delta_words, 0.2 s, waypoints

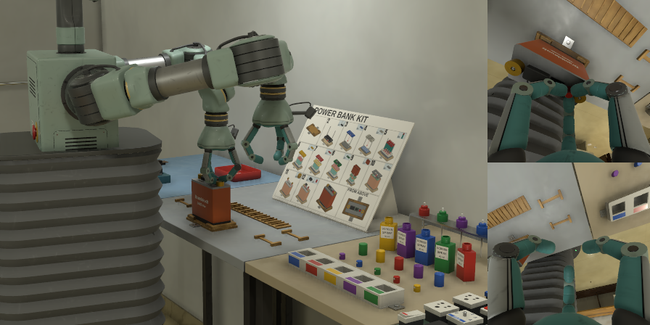R 66 377 1839, 0 100 0, -34 0 -94, 45, tips 0 -31 133, 27 15 132, -26 15 133. L -73 463 2007, -1 100 0, 100 1 0, 8, tips 0 12 132, 10 -5 132, -11 -6 132. Base. Camera 577, 0 20 98, 100 1 0

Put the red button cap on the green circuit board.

R right 0 close 1t500500500i500500500m501501500 L right 0 open 1t500502500i501499500m499499500 B500500500
